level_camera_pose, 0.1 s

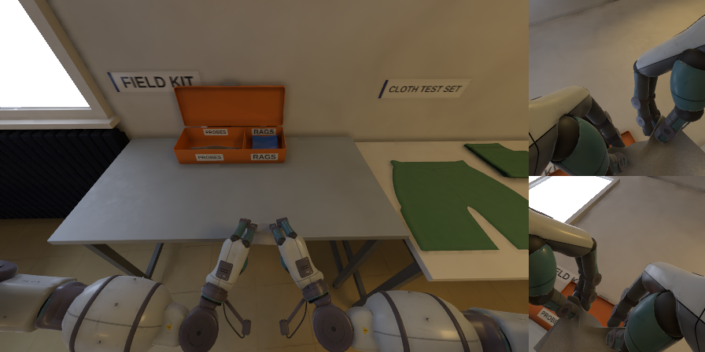R 37 526 289, -31 43 85, -19 -90 39, 0, tips 23 50 152, 30 70 154, 6 69 154. L -42 528 289, 29 39 88, -17 92 -35, 0, tips 22 -52 150, 29 -71 153, 6 -70 153. Base. Head 0 45. Camera 1448, 0 71 71, 100 0 0
R509632322469543585481410539000t500500500i500500500m500500500 L490632322529539588483592465000t500500500i500500500m500500500 B500500500 E500500

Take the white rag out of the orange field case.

R509632324469544585481410539000t502518493i499485494m501494497 L490632324529539587483592464000t501486495i501512496m500503498
